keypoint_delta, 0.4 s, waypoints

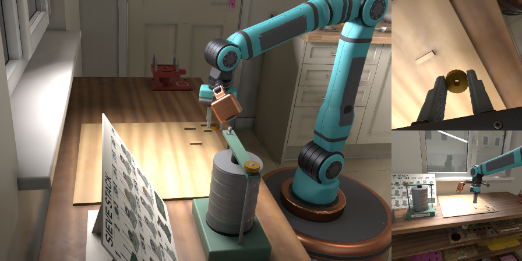R 102 550 1174, 0 100 0, 100 0 -10, 28. Camera 647, 3 44 90, 100 -7 0

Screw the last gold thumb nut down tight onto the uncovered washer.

R501454430513500480487500520
